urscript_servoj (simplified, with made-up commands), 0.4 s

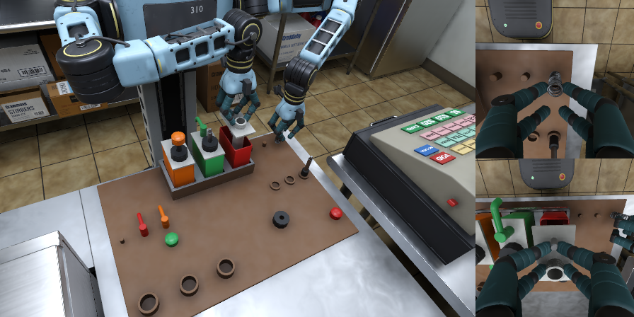R joints 96 9 -84 106 92 -96 8, 355 54 199, 9 0 -100, 2 100 0, 3, tips 18 -10 127, 19 9 127, -19 19 130, -19 -19 131. L joints 121 63 -138 132 -93 66 153, 355 238 66, 0 0 -100, 1 100 0, 17, tips 18 17 130, 19 -16 131, -19 -14 129, -19 13 129. Torso joints 690. Base. Camera 862 -257 703, -55 36 -75, 46 88 9
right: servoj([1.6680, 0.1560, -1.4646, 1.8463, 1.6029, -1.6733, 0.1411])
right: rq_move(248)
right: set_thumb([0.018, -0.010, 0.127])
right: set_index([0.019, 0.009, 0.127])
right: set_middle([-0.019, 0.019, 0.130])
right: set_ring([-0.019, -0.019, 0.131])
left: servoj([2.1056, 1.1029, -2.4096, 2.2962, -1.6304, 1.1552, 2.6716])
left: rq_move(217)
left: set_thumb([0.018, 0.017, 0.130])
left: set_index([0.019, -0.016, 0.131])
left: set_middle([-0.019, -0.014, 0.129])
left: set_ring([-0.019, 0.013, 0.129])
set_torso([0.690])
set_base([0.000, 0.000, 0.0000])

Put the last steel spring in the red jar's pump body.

right: servoj([1.6096, 0.1618, -1.5276, 1.8661, 1.5285, -1.6180, 0.1509])
right: rq_move(255)
right: set_thumb([0.019, 0.001, 0.122])
right: set_index([0.019, -0.010, 0.116])
right: set_middle([-0.019, -0.012, 0.114])
right: set_ring([-0.019, 0.013, 0.114])
left: servoj([2.1068, 1.1033, -2.4085, 2.2956, -1.6271, 1.1565, 2.6693])
left: rq_move(255)
left: set_thumb([0.019, 0.006, 0.127])
left: set_index([0.019, 0.001, 0.124])
left: set_middle([-0.019, -0.001, 0.125])
left: set_ring([-0.019, 0.000, 0.125])
